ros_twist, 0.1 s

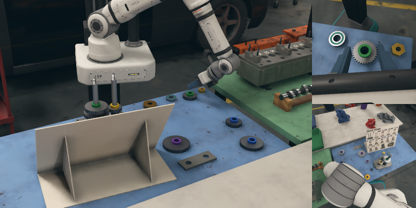R 264 367 73, -61 -42 -67, -57 82 0, 48. Base. Camera 1887 -135 902, -86 18 -48, 19 98 2

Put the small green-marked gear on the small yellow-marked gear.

twist: {linear: {x: -0.037, y: -0.025, z: -0.090}, angular: {x: 0.00, y: 0.00, z: 0.00}}
gripper: {position: 0.048}
cmd_vel: {linear: {x: 0.000, y: 0.000}, angular: {z: 0.00}}
